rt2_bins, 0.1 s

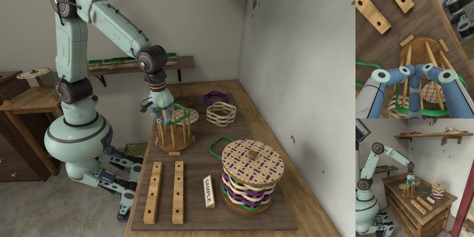R 405 -174 190, 4 5 -100, -39 92 3, 1, tips 0 -8 146, 7 4 145, -8 5 146. Base. Camera 509 -745 591, -8 82 -56, 100 3 -9

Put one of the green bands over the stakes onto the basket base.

0 128 128 121 128 128 128 255 128 128 128 128 128 128 128 128 128 128 128 128
